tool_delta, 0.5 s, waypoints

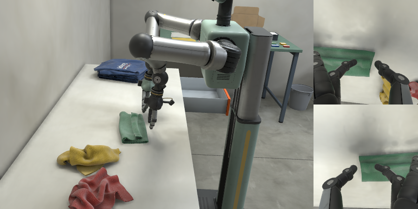R -31 733 1633, -13 99 -1, 15 1 -99, 42, tips 0 -30 145, 23 103 129, 0 29 146, -23 102 129. L 4 729 1400, -15 99 -3, 16 0 -99, 42, tips 0 31 145, 23 -103 129, 0 -29 147, -23 -102 129. Base. Camera 1625, 2 41 91, 100 -5 0

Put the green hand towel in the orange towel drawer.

R487499500498504483482t500507499i500499501m500492499r500499501 L487501500501504516473t500491498i500502501m500513497r500500500 B500500500
